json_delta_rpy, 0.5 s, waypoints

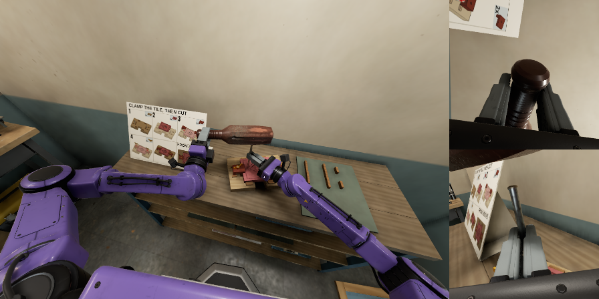R 571 -40 148, 60 80 2, 80 -60 1, 7. L 538 140 275, 100 -1 6, -6 0 100, 35. Base. Camera 129 14 649, 67 9 -73, 14 -99 0

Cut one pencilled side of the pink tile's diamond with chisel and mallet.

{"right": {"position": {"x": 38.4, "y": -28.9, "z": 6.0}, "rotation": {"roll": 0.1, "pitch": 0.0, "yaw": 0.0}, "grip": 0.00}, "left": {"position": {"x": 24.0, "y": -26.9, "z": 190.0}, "rotation": {"roll": -6.8, "pitch": -1.3, "yaw": -0.3}, "grip": 0.00}, "base": {"forward": -0.1, "left": 0.0, "turn_left": 0.0}}
